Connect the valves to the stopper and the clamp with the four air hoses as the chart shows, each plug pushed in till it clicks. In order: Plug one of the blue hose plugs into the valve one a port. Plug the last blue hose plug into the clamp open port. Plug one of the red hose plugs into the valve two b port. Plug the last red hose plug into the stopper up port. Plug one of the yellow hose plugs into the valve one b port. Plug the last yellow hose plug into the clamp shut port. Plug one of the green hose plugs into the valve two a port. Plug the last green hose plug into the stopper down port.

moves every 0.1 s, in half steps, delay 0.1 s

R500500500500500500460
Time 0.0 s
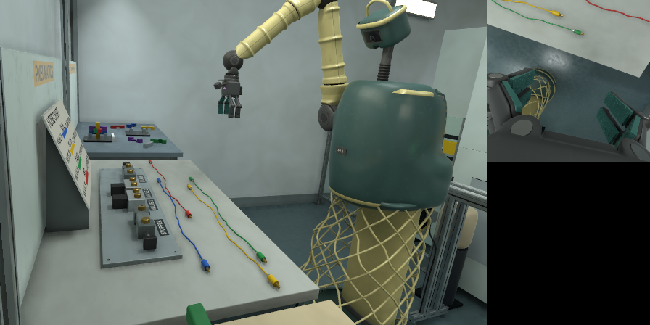C514 R486541616499600500458500591112e577406633

R500502487500500500460
R501504472500502500460
R500510448498506496460
R503514426497510492466
R501516409495516488500
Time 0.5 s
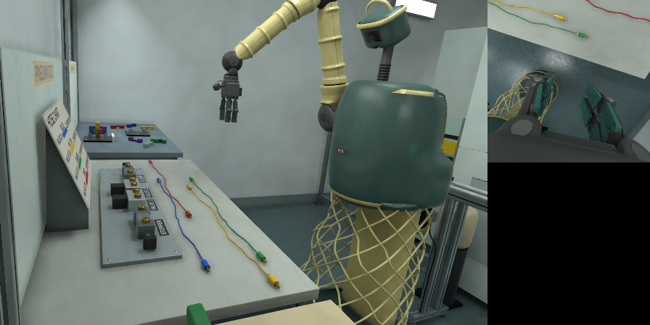C514 R486542608501600499461502592044e575407629

R502518399495522485500
R503520395494524482500
R503520392491524482500
R501520393491524482500
R503520395491526482500
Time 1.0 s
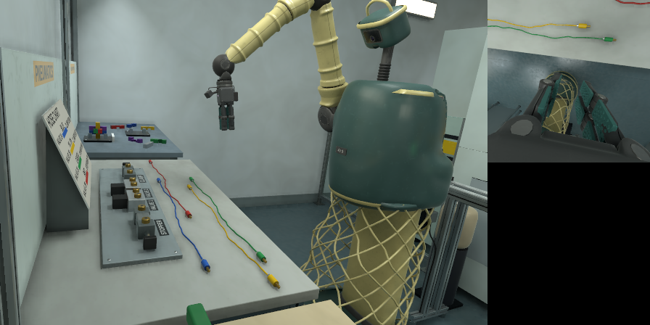C514 R486547581515599492481510598036e565412615

R503520392491526482500
R503518392491524482500e458530457
R503518392490524481500e458532457
R501520393490526481500e459534462
R501520393491526482500
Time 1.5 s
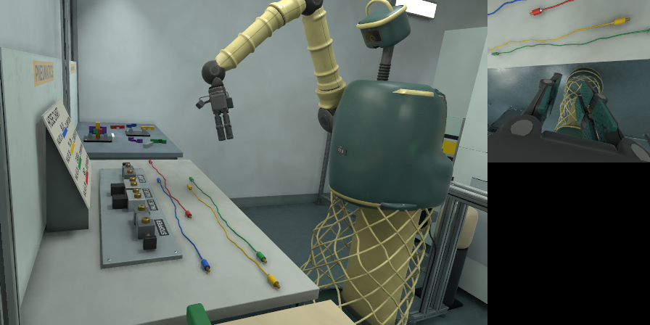C514 R486552552528594481506518598036e554420602

R501520393491526482500
R501518393491526482500
R501518393491526482500
R501518393491526482500
R501520393491524482500e467542461
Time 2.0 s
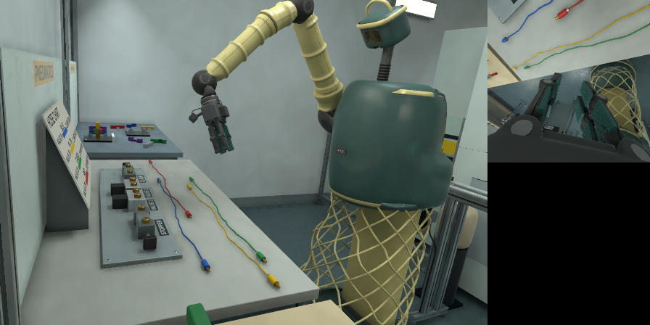C514 R487558523538587468532520592036e544430591

R501520393491524482500e470542461
R501518393491526482500e469542466
R500518392491526482500e470544467
R500518395491526482500e472546465
R501520391491526482500e473548467
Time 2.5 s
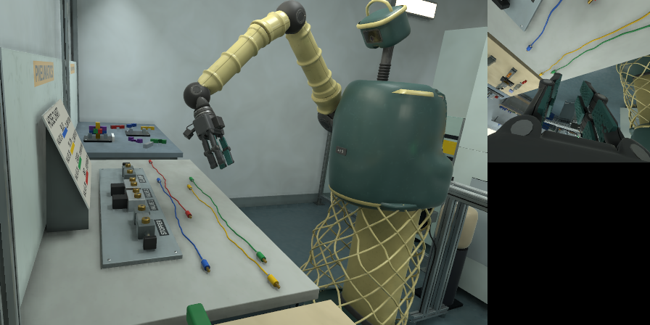C514 R487563494543578454555519581036e536442580

R500518392490526484500e476548466
R501520393490526484500e472550471
R500518395491526482500e457552489
R499520394491528482500e456556486
R497522395491528482500
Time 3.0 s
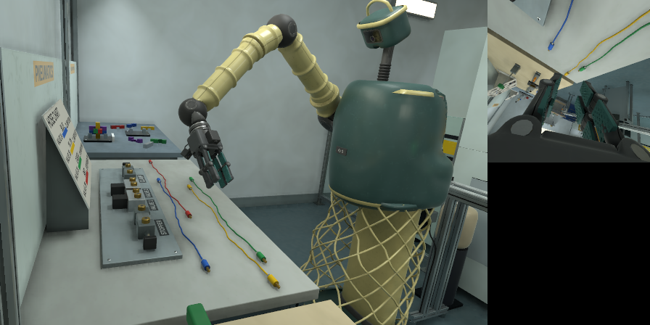C514 R487568466542567439575513566036e528456572

R500528395491526482500
R502534396491526482500e470570474
R498546407492526485500e460578482
R496562421492524485500
R498570443493518489500
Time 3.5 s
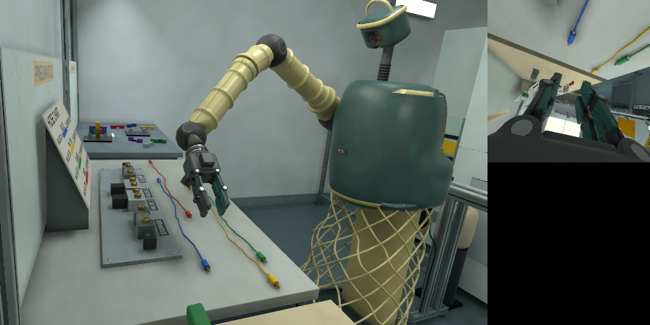C514 R487578439537556426589503546036e521474564

R500572469497512495500
R499558489
R498538499
R497518500
R500510500
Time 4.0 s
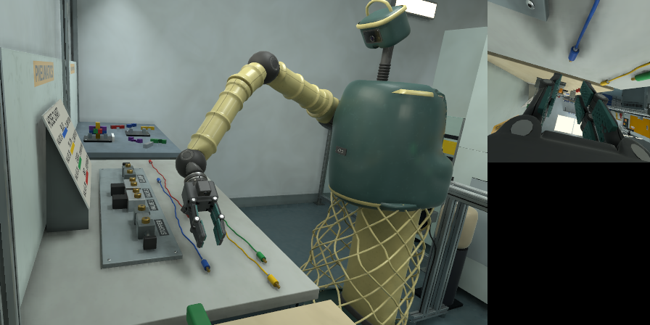C514 R487593433534553422592500540036e516489560

hold
hold
hold
R500500500
hold
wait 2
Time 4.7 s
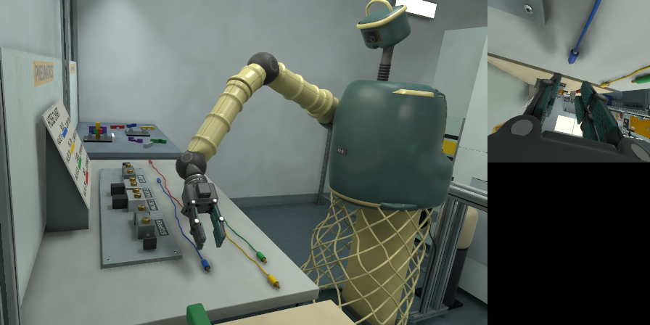C514 R487594433534553422592500540036e515490560

R497514497
R493528496
R491542495500502500500
R493546496
R497540497
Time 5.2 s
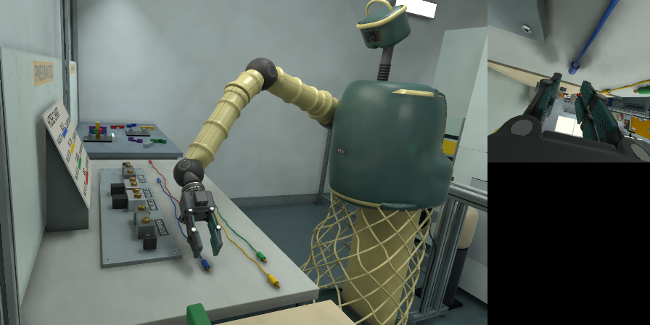C514 R485601432533553422592500539036e514495559

R500526500
R500514500
hold
hold
R500502500500502500464
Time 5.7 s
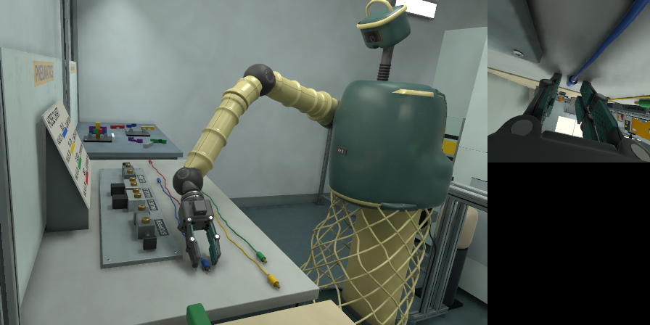C514 R485606432533553422592500539036e513501558

hold
hold
hold
hold
hold
R501492498
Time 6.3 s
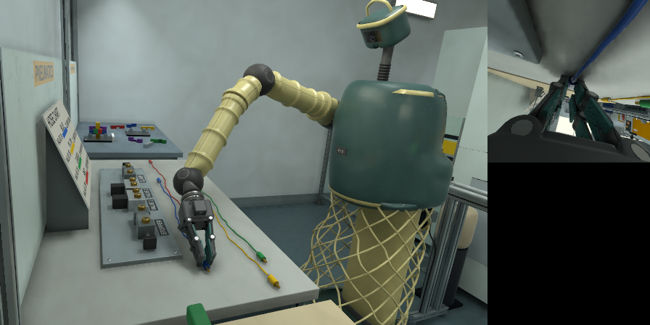C514 R485606432532553422592500538013e512500559

R501474498
R502450501502496501500e517460499
R500426506503492508500e528438495
R498418509507486516500e523434507
R494424516510482525500e526434506
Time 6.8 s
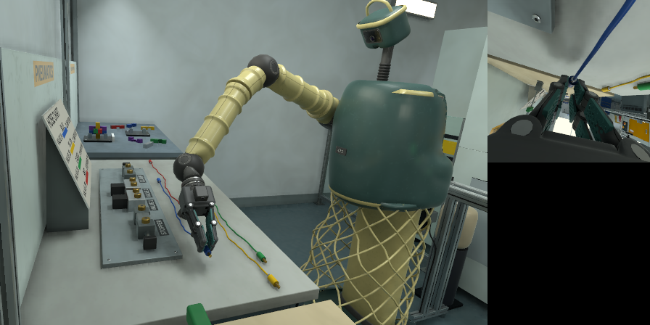C514 R485594432533556424591504542013e515492558

R489434528511478528500e529436506
R487440536512476529500e524438512
R485448545512476529500e522442514
R482456555512478529500e529440512
R479464561514478530500e533442510
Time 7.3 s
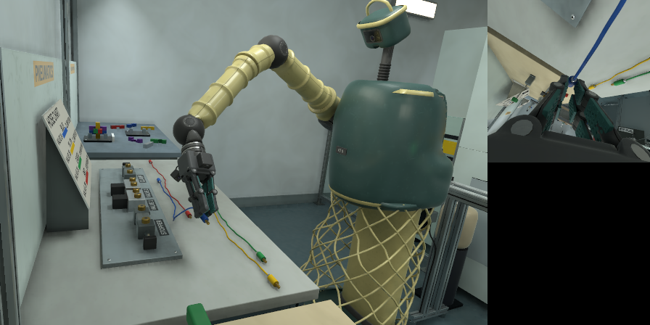C514 R481577441530571437577521560013e522475562

R480470564514476530500e532446509
R477478567514476530500
R476486569512476529500
R476490571512476529500
R476492571514478530500
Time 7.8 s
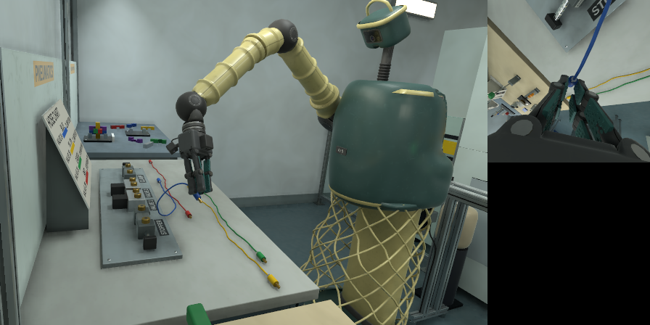C514 R475571459521585451555532577013e529461566

R476492571514478530500
R476494571514476530500
R474494570514476530500
R474494570514478530500
R476492571514478530500
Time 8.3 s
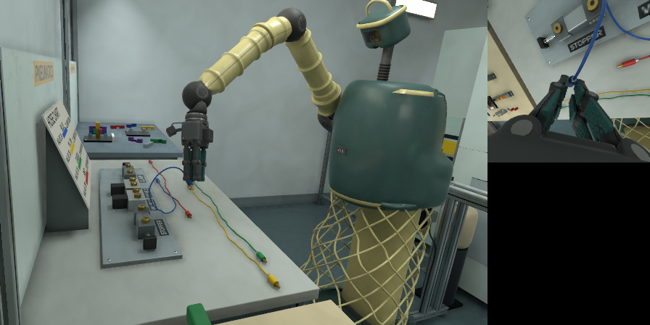C514 R469569478505593464528534590013e536450570

R476492571514478530500
R474494570512476532500
R473494569511476530500
R469494568512478529500
R464494567514478530500
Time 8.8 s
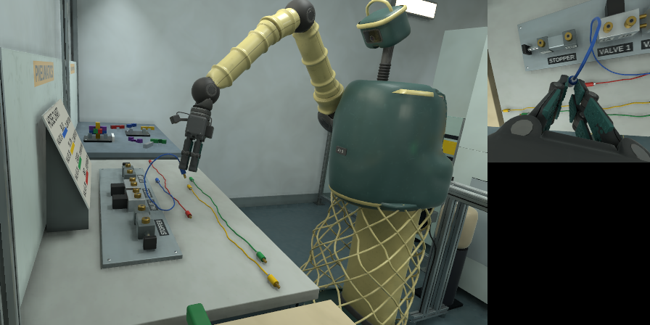C514 R462567497485595473500528596013e543441574

R459498560514478530500
R453500555514478530500
R444506541512478529500
R435510524511478530500e492514488
R428516502511478530500e483530477
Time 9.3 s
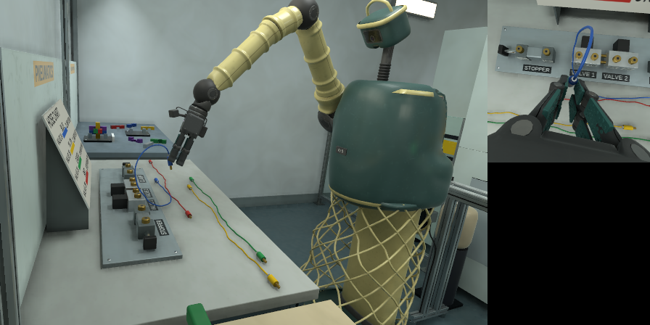C514 R449567511464591478474513596013e547437575

R423524479511480528500e477544462
R424534469509486521500e466554463
R434544470504494511500e455558472
R450544478500498506500e460552482
R473534488
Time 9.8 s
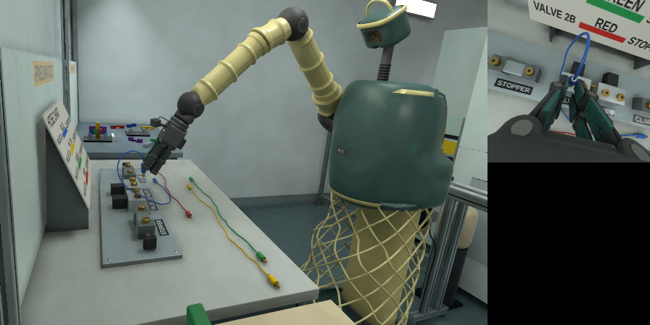C514 R430575506452585480461500592013e538449569

R492522494
R498510496
R498506499
hold
hold
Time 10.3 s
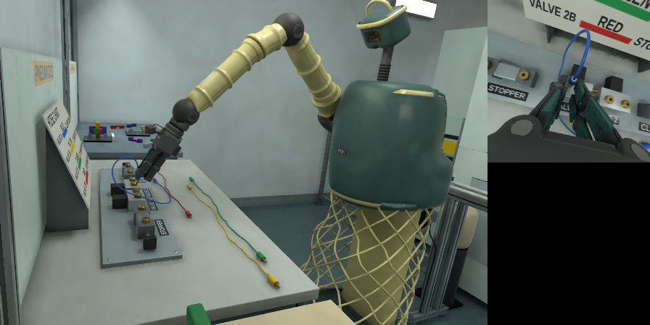C514 R427580505451585479461500592013e534454567

hold
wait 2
R501508498
R501516498
R501524498
R502526501
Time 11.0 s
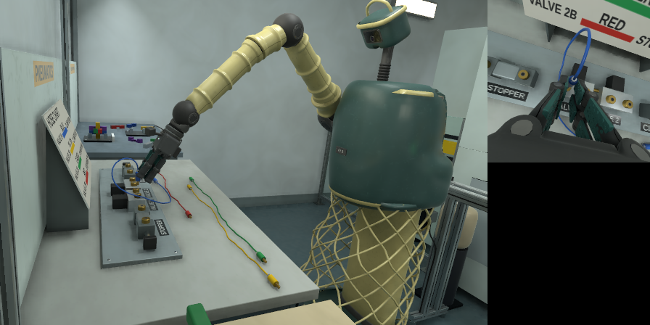C514 R427581505451585479461500592013e534456566

R502524501
R500520500
R501516498
R501514498
R502514501
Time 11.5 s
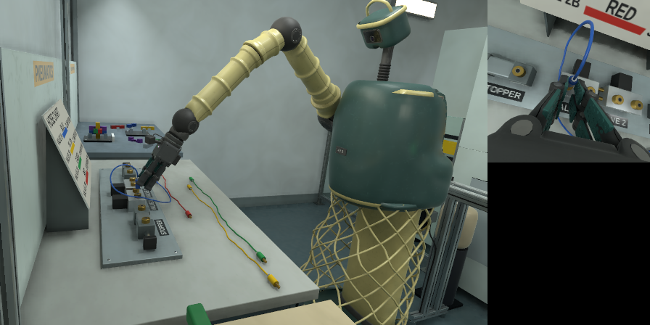C514 R427587505451585479461500592013e532459564

R502512501
hold
R501506498
R501504498
hold
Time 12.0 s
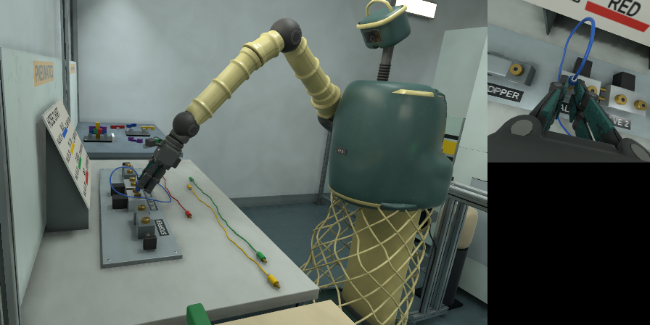C514 R427589505451585479461500592013e532460563

hold
hold
hold
R501510498
R501516498
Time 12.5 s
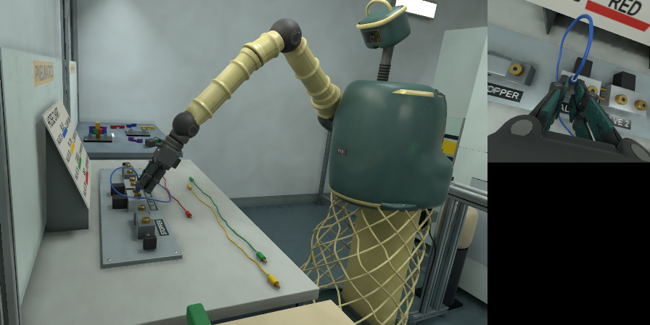C514 R427590505451585479461500592013e532460563

R501520498
R500522500
R500522500
hold
R501506498
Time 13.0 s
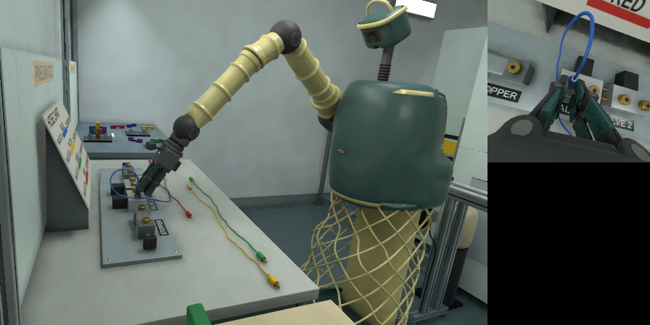C514 R428592505450584479461500592013e532462562

R501498498
R501496498
R501494498
hold
hold
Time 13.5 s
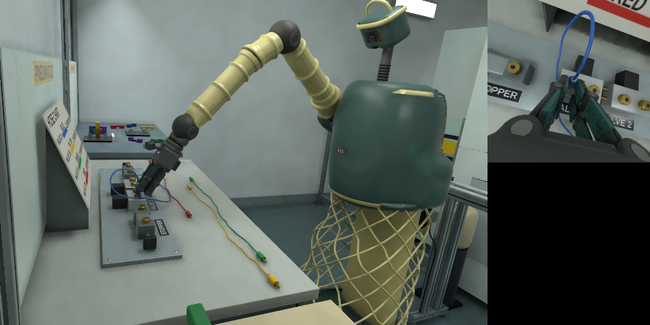C514 R427592505451585479461500592013e531461563

R501494498499500502522
hold
hold
hold
R503492503
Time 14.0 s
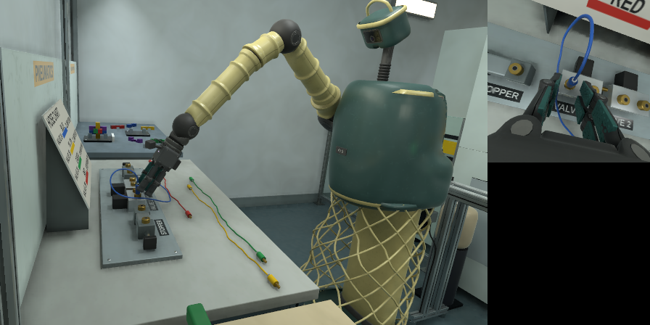C514 R428591505451585479461500592035e532461563

R509476505
R519452508501498498500
R529436512504498498500
R534430516511492496500
R537436516521484491500
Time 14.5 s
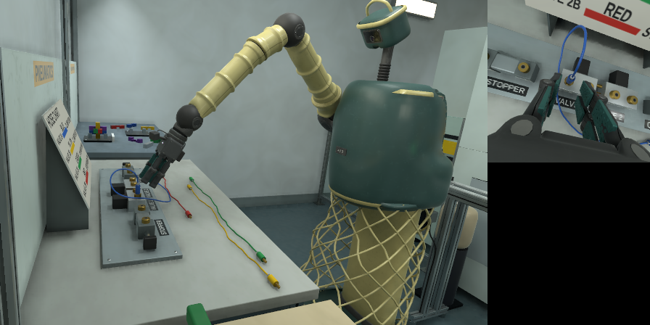C514 R431582507452585480460499592036e536454566

R533444517526480488500
R529450522529478488500
R524458531530478486500
R515466541530478486500
R506476552529478488500
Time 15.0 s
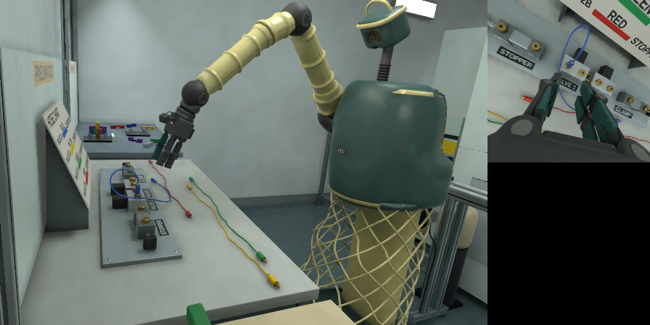C514 R440567512462592492444484581036e541443573

R496488557530478489500
R491496560532478488500
R486500559532478488500
R483506559529478488500
R481508560529478488500
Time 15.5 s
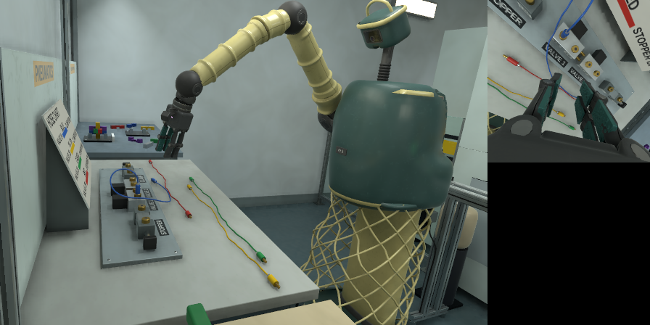C514 R439564527472595511426471561036e537442579

R481508560530478489500
R480510557530478489500
R480512554530478489500
R479512556530478489500
R479512556530478489500
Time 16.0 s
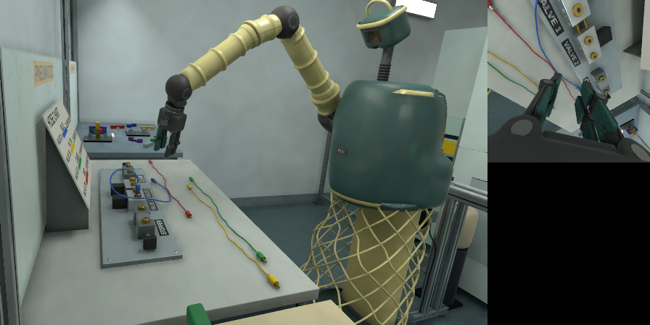C514 R434566543478592532413467536036e530447580

R479512556530478489500
R479512556530478489500
R480514554530478489500e481522494
R480514554530478489500e481522494
R479514556530478489500e485524490
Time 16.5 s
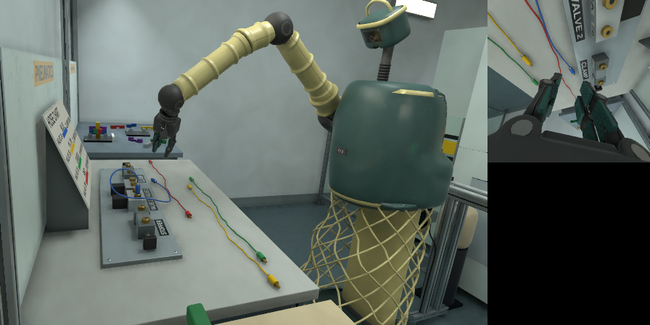C514 R428570558479583552405471508036e525453579

R480518554528478489500e489526485
R480520551528478489500e490528484
R481524550529478491500e490530481
R481528547530478489500
R484534544530478489500
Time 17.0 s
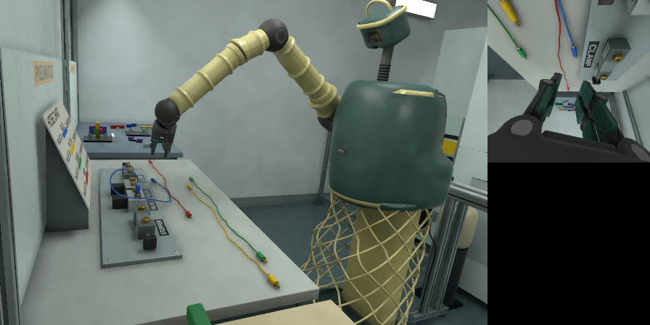C514 R423575572475570567403483482036e521460576

R486540538529478491500
R490550531526480491500
R493562520519484493500
R495560512511490496500
R499544504506496500500
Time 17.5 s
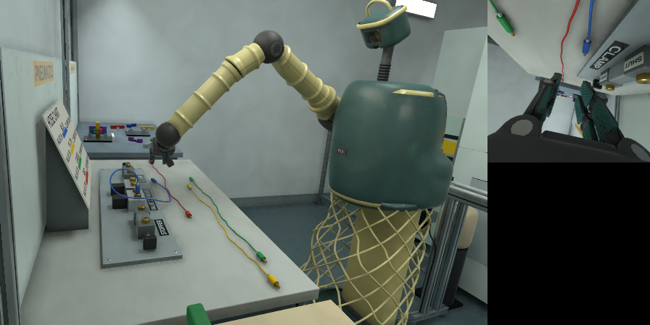C514 R419587582467555577408499462036e518472569

R500522500
R503512500
hold
R500502500
hold
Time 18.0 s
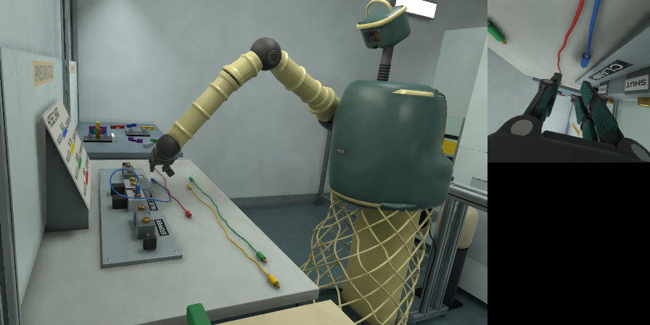C514 R419594583466553578408500460036e517477567

hold
hold
hold
R497514497500490500492e497500503
R492528494500478500500e492500509
R491540495500472500500e490502512
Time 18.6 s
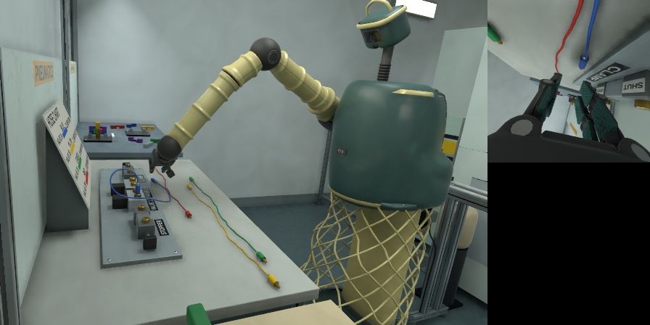C514 R418596582462553576410500456032e516477567

R493542496500474500500e493508502
R497538497500484500500
R501528498
R500514500
R500504500
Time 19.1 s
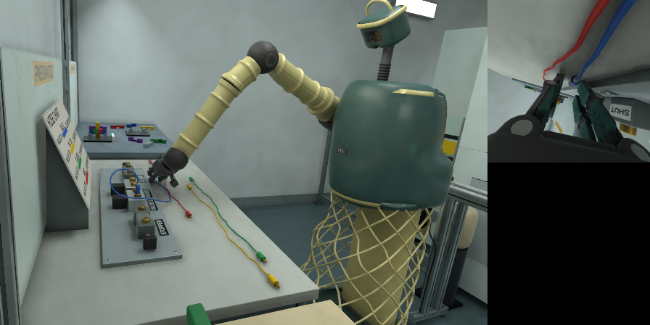C514 R417605581451553570418500443027e514480567

hold
hold
R500502500498500499472
hold
hold
hold
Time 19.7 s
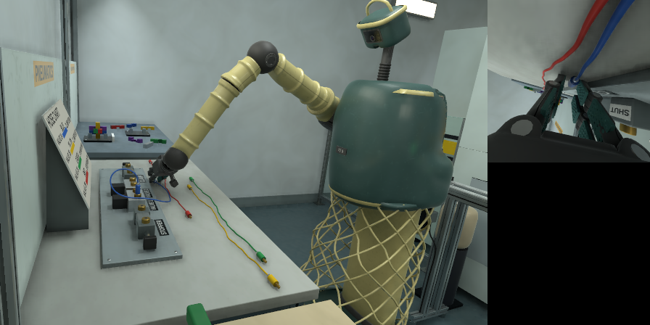C514 R417605581451553569418499443014e514480567

hold
hold
R502492501
R502476501
R500458500497502500500
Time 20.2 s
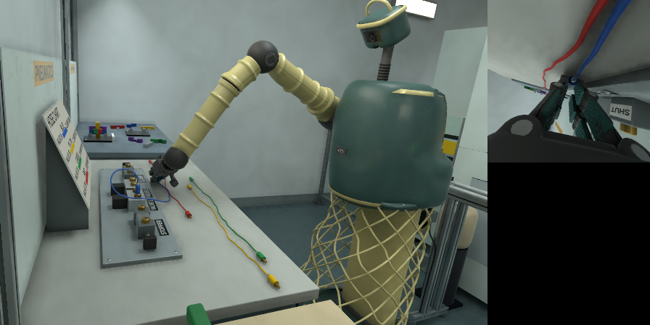C514 R417605582451553569418500443013e514480567

R501444498489508504500
R502446501482516506500
R502456501476522506500
R502464501472524508500
R502468501471524507500e494460553
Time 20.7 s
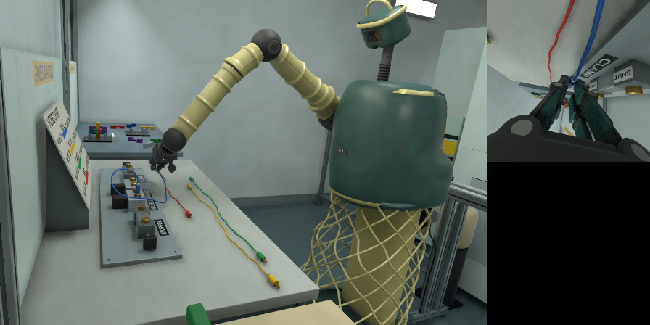C514 R417592582457561566412488454013e516469573

R500466503471522507500e493460554
R500466506472522508500e497460553
R502468504471524509500
R502468504471524507500
R502466507471524507500
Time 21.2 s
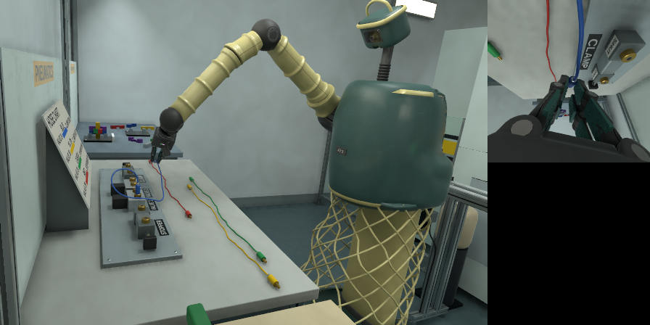C514 R417583582465575556406472479013e516458586

R501466508469524508500
R501470511472522508500
R502470513472522508500
R503470515471524507500
R503472518471524507500
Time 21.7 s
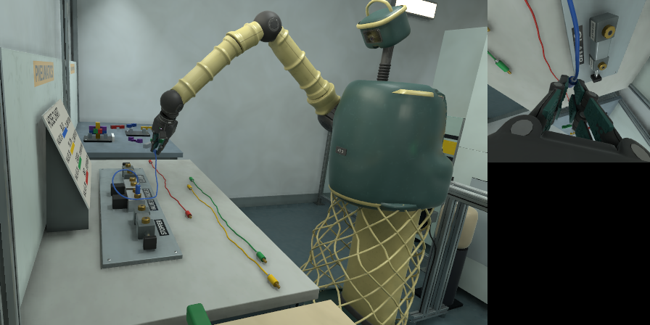C514 R418575585470586542407463508013e517449600

R503474521471524509500
R503478524472522508500
R503480524471522507500
R502482528471522507500
R498486530472524508500
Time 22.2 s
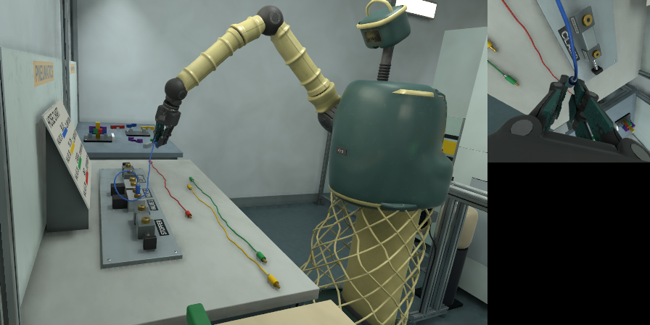C514 R418569591470593524415463538013e520440616

R494486526472524508500
R485490521471522509500
R476492516469522508500
R471498509471524507500
R469504500472524508500
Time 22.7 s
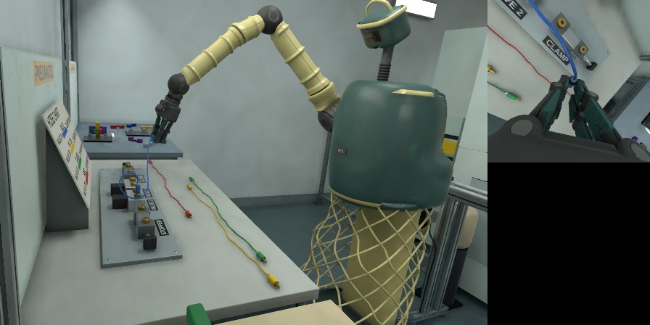C514 R414566597466594505429471564013e520437631

R468506491471522509500
R469504487471522509500
R469506487471524509500
R469508487471524509500
R466510484471522509500
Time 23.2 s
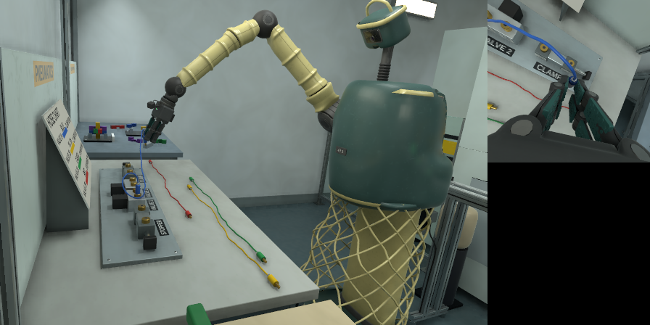C514 R406568595458590489447486584013e516441638

R463512482471522509500
R457522479476518506500
R450534476
R457540479
R475534486
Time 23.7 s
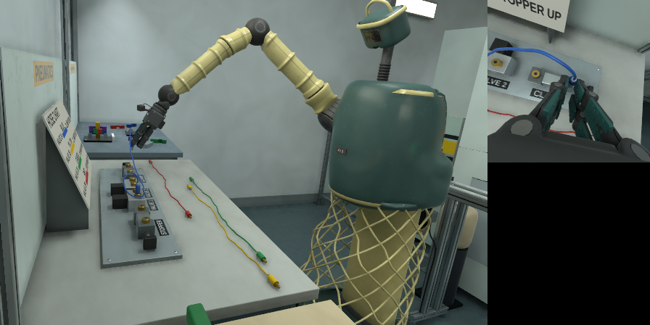C514 R394574590452585479460500592013e509449640

R491522495
R498508499
R501504498
hold
hold
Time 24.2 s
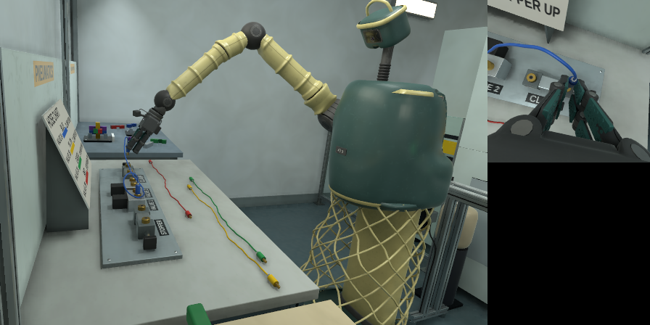C514 R392579589452585479460500592013e505454638

R500498500
hold
hold
hold
R502510501499502502500
R502520501499502504500
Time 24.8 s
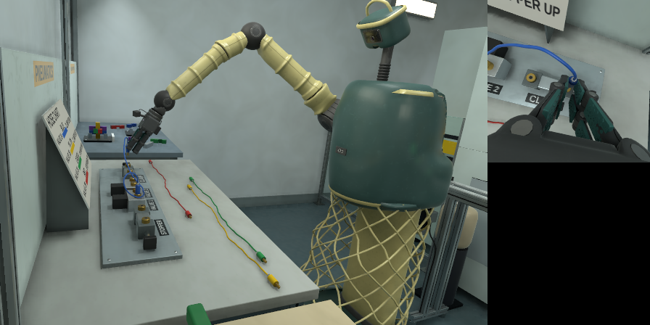C514 R391579589452585479460500592013e505454638

R502526501499500504500
R502526501
R502524501
R500522500
R501518498
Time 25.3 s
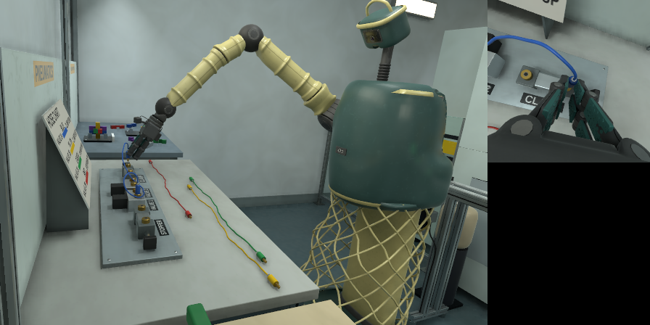C514 R391586590450584479461500592013e503457636

R501514498
R501510498
R501510498
hold
hold
